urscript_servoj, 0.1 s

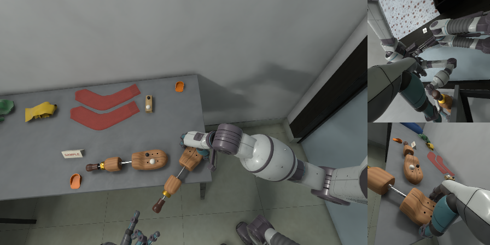R joints 19 17 -23 131 5 -84 16, 509 -76 26, 1 0 -100, 97 25 0, 77, tips 21 7 153, 30 105 155, 6 104 155. L joints 22 47 -24 82 -31 105 4, 425 261 26, 23 -97 1, 84 20 -50, 84, tips 21 13 152, 22 -128 153, 8 -55 94. Torso joints 479. Base. Camera 282 110 813, 41 -27 -87, -67 -74 -8
servoj([0.3283, 0.2942, -0.4062, 2.2856, 0.0799, -1.4585, 0.2774]) # right
rq_move(91) # right
set_thumb([0.021, 0.007, 0.153]) # right
set_index([0.030, 0.105, 0.155]) # right
set_middle([0.006, 0.104, 0.155]) # right
servoj([0.3909, 0.8130, -0.4173, 1.4230, -0.5327, 1.8377, 0.0730]) # left
rq_move(75) # left
set_thumb([0.021, 0.013, 0.152]) # left
set_index([0.022, -0.128, 0.153]) # left
set_middle([0.008, -0.055, 0.094]) # left
set_torso([0.479])
set_base([0.000, 0.000, 0.0000])

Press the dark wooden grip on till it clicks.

servoj([0.3424, 0.3072, -0.3958, 2.2752, 0.1155, -1.4521, 0.2587]) # right
rq_move(122) # right
set_thumb([0.022, 0.039, 0.150]) # right
set_index([0.030, 0.086, 0.153]) # right
set_middle([0.007, 0.091, 0.153]) # right
servoj([0.3859, 0.8215, -0.4127, 1.4276, -0.5264, 1.8338, 0.0780]) # left
rq_move(93) # left
set_thumb([0.021, 0.007, 0.153]) # left
set_index([0.021, -0.122, 0.154]) # left
set_middle([0.008, -0.055, 0.093]) # left
